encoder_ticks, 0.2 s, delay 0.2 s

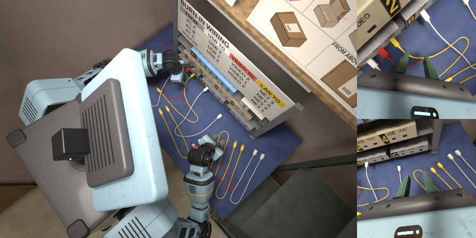R joints 24 33 -34 130 1 -83 45, 454 -203 144, 76 -1 -65, 1 -100 2, 33. L joints 54 27 -44 87 52 -80 -16, 545 155 85, 24 -31 -92, -80 -60 -1, 38. Torso joints 502. Base. Camera 168 -220 1166, 19 21 -96, 76 -65 0
2324,2419,1656,3525,2060,1107,2559,33,2657,2359,1547,3038,2643,1140,1865,38,502,0,0,2048

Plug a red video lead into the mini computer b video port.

2324,2418,1656,3525,2059,1106,2559,33,2677,2456,1553,2990,2858,1088,1411,38,502,0,0,2048
